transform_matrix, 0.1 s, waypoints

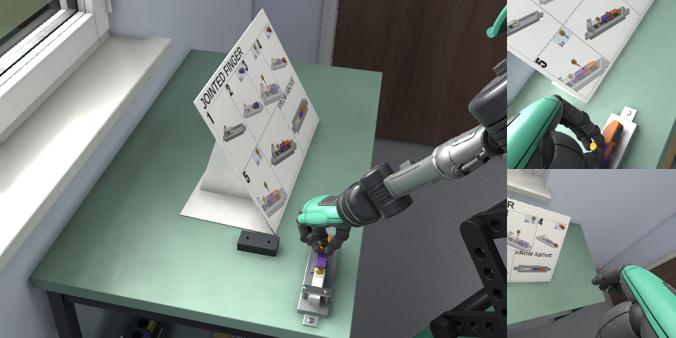R 357 73 400, 0 0 -100, 100 0 0, 96, tips 15 -12 123, 21 106 124, 4 106 125, -13 107 122, -28 104 102. L 217 419 49, 0 -1 -100, -99 -16 0, 2, tips 15 -37 124, 24 -53 125, 6 -55 125, -10 -43 56, -22 -41 51. Base. Camera -305 963 779, 64 -47 -61, -58 -81 2
right matrix: -0.001 1.000 0.000 0.357 1.000 0.001 -0.003 0.073 -0.003 0.000 -1.000 0.400; gripper: 0.096; thumb: 0.015 -0.012 0.123; index: 0.021 0.106 0.124; middle: 0.004 0.106 0.125; ring: -0.013 0.107 0.122; little: -0.028 0.104 0.102
left matrix: 0.164 -0.986 -0.003 0.217 -0.986 -0.164 -0.005 0.419 0.005 0.004 -1.000 0.049; gripper: 0.002; thumb: 0.015 -0.037 0.124; index: 0.024 -0.053 0.125; middle: 0.006 -0.055 0.125; ring: -0.010 -0.043 0.056; little: -0.022 -0.041 0.051
base: 0.000 0.000 0.000

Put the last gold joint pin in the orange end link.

right matrix: 0.000 1.000 -0.001 0.356 1.000 0.000 0.000 0.073 0.000 -0.001 -1.000 0.401
left matrix: 0.174 -0.985 -0.004 0.217 -0.985 -0.174 -0.006 0.420 0.005 0.005 -1.000 0.049; gripper: 0.000; thumb: 0.015 -0.042 0.123; index: 0.023 -0.050 0.124; middle: 0.006 -0.052 0.124; ring: -0.010 -0.044 0.056; little: -0.021 -0.041 0.052
